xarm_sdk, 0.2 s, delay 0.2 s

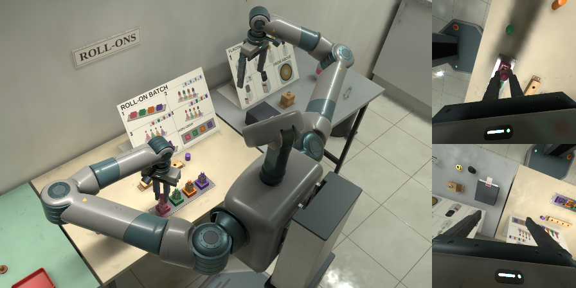R 454 -484 1117, 0 -1 -100, 0 100 -1, 128. L 423 64 887, 0 0 -100, 94 35 0, 23. Base. Camera -239 694 2137, 40 -56 -72, -78 -63 6
right.set_servo_cartesian([453.5, -484.3, 1117.0, -179.6, 0.1, -179.9])
right.set_gripper_position(850)
left.set_servo_cartesian([423.5, 64.4, 887.4, 179.9, -0.2, 110.7])
left.set_gripper_position(150)
base.move(0.0, 0.0, 0.0)

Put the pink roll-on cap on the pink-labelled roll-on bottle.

right.set_servo_cartesian([453.8, -484.3, 1116.8, -179.6, 0.1, -179.9])
left.set_servo_cartesian([423.9, 64.8, 884.7, 180.3, 0.1, 110.3])
left.set_gripper_position(216)
